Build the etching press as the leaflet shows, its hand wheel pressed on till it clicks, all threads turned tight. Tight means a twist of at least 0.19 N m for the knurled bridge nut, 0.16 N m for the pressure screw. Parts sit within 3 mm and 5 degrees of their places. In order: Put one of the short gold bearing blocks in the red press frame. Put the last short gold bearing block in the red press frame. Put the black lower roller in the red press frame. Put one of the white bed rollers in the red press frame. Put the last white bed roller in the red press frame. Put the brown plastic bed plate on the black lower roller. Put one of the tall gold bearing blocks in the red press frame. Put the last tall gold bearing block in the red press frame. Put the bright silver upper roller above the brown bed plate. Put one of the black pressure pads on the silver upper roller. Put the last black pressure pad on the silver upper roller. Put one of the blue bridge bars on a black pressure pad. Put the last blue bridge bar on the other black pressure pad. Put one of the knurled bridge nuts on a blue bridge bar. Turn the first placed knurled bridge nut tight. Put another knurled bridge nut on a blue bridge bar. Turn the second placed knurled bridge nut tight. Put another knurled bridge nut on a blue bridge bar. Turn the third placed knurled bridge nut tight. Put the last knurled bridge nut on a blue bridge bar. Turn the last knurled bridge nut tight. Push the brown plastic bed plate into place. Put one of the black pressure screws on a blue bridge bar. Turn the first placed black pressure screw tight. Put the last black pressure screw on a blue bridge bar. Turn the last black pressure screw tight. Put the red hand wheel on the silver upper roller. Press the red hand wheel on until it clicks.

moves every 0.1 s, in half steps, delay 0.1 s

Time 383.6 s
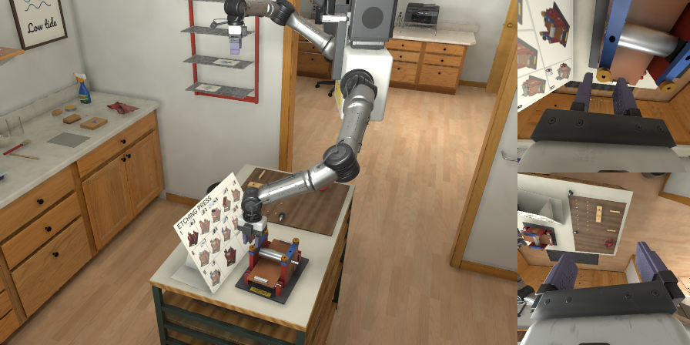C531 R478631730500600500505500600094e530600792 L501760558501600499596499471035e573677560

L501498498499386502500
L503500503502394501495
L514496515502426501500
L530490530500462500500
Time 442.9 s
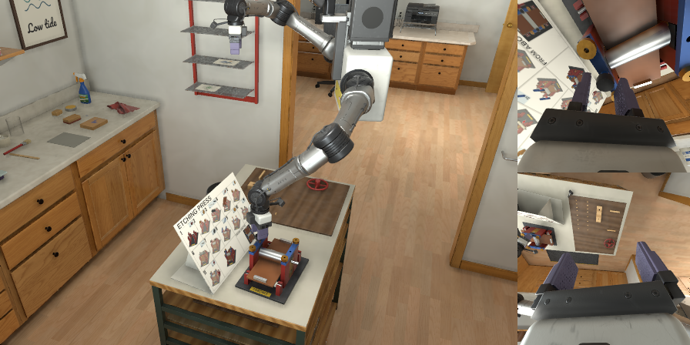C531 R478631730500600500505500600094e530600792 L507760572500600499547499412039e564658558

L515448588488468504500
L517456595486466503500
L516462599486464503500
L512466598486464503500e452496521
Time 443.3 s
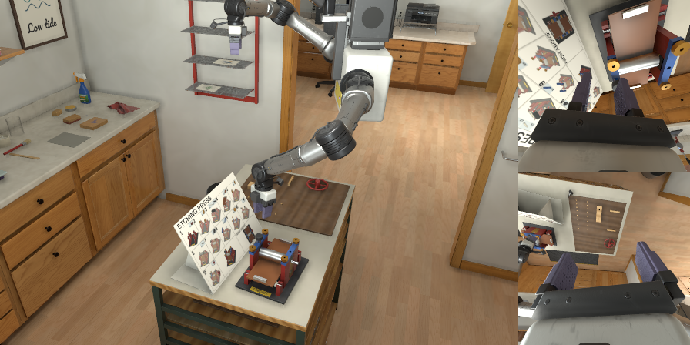C531 R479631730500600500505500600094e530600792 L510749591498599489566493425039e565655558

L507468594486464503500
L502468594486464503500
L499472591487464502500
L492474588487464502500
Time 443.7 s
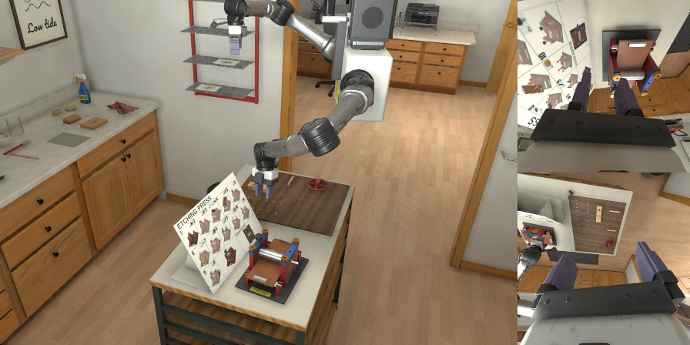C531 R479631730500600500505500600094e530600792 L511742611499597478583488446039e554655563

L484476586486464503500
L479478584486464503500
L472482579486464503500e423504572
L465486575484464503500e424504581
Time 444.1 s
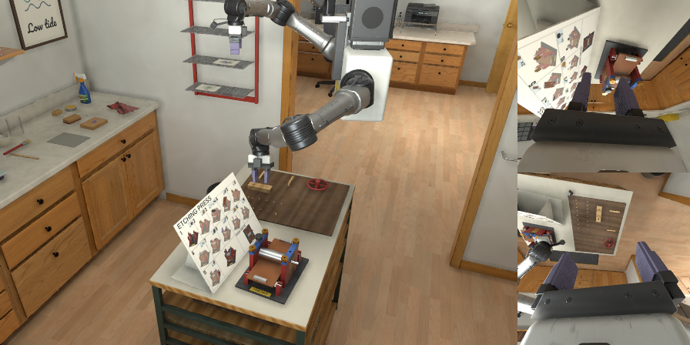C531 R479631730500600500505500600094e530600792 L507737629504595468595486471039e538657575

L457488574486464503500e432508582
L451492572486464503500e437508586
L444494567485464505500e443508588
L439496565485464505500e451514589
